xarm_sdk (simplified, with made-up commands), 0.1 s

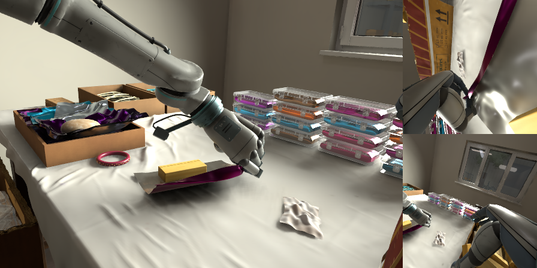R 502 -286 989, 32 38 -87, 95 -10 31, 93, tips 15 -10 122, 21 103 119, 4 105 123, -13 105 119, -28 101 98. L 736 -22 747, 68 -1 -74, 19 97 16, 0, tips 18 -41 103, 19 -56 103, 7 -33 73, -8 -29 67, -17 -31 59. Camera 236 -291 1001, 75 58 -31, 63 -78 4
right.set_servo_cartesian([501.8, -286.4, 989.1, 160.4, -23.1, 91.8])
right.set_gripper_position(850)
right.move_thumb(14.8, -9.7, 122.0)
right.move_index(21.3, 103.4, 119.1)
right.move_middle(3.9, 105.1, 122.9)
right.move_ring(-12.6, 105.4, 119.5)
right.move_little(-28.4, 101.5, 98.4)
left.set_servo_cartesian([736.3, -21.9, 747.0, 167.7, 41.1, 160.9])
left.set_gripper_position(0)
left.move_thumb(17.7, -41.3, 102.5)
left.move_index(19.4, -55.5, 102.7)
left.move_middle(6.8, -32.5, 73.2)
left.move_ring(-8.4, -29.2, 67.0)
left.move_little(-17.1, -31.0, 59.1)

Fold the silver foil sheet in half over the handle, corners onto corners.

right.set_servo_cartesian([501.9, -286.0, 988.9, 160.4, -23.0, 91.8])
left.set_servo_cartesian([740.6, -13.1, 763.0, 168.3, 41.3, 161.3])
left.set_gripper_position(3)
left.move_thumb(17.9, -43.0, 101.6)
left.move_index(19.4, -53.8, 101.5)
left.move_middle(6.7, -32.7, 73.5)
left.move_ring(-8.7, -29.2, 65.5)
left.move_little(-16.2, -31.1, 60.5)
